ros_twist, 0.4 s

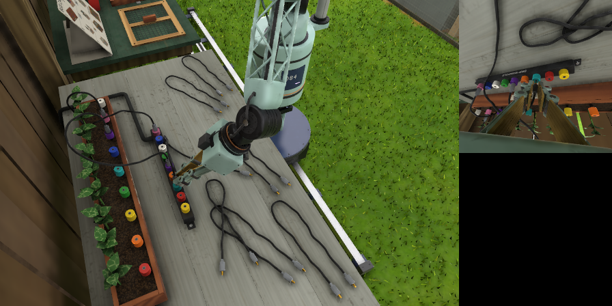R 577 -670 93, -29 -57 -77, 89 -45 -1, 13. Camera 1154 -759 930, -57 24 -79, 40 92 0

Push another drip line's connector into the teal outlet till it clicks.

twist: {linear: {x: 0.000, y: 0.001, z: -0.034}, angular: {x: 0.00, y: 0.00, z: 0.00}}
gripper: {position: 0.000}
